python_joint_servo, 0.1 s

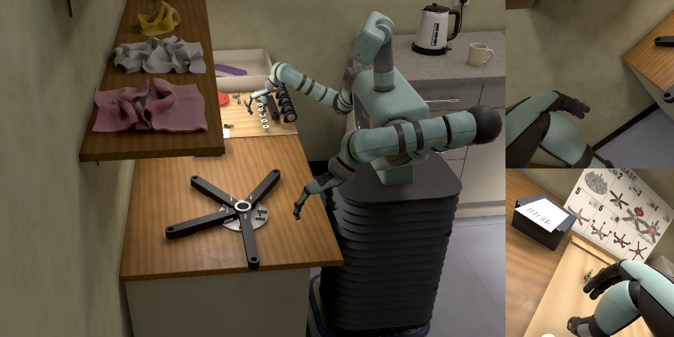R joints -2 45 36 112 83 -98 42, 399 -514 96, 5 14 -99, 96 -29 0, 36, tips 13 15 104, 17 64 105, 3 64 105. L joints 63 142 -57 125 -81 51 -173, 360 469 312, 0 0 -100, -98 -18 0, 81, tips 13 10 103, 18 -89 104, 3 -90 105. Torso joints 212. Base. Camera 627 1533 1123, -9 -84 -54, -99 10 0
right.servo_j([-0.028, 0.787, 0.623, 1.960, 1.443, -1.714, 0.731])
right.gripper.move(0.036)
right.move_thumb(0.013, 0.015, 0.104)
right.move_index(0.017, 0.064, 0.105)
right.move_middle(0.003, 0.064, 0.105)
left.servo_j([1.098, 2.476, -0.991, 2.179, -1.420, 0.890, -3.011])
left.gripper.move(0.081)
left.move_thumb(0.013, 0.010, 0.103)
left.move_index(0.018, -0.089, 0.104)
left.move_middle(0.003, -0.090, 0.105)
torso.move(0.212)
base.move(0.000, 0.000, 0.000)

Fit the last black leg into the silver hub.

right.servo_j([-0.081, 0.807, 0.749, 1.813, 1.577, -1.694, 0.425])
right.gripper.move(0.037)
right.move_middle(0.003, 0.063, 0.104)
left.servo_j([1.096, 2.475, -0.990, 2.179, -1.423, 0.890, -3.009])
left.move_middle(0.003, -0.089, 0.105)
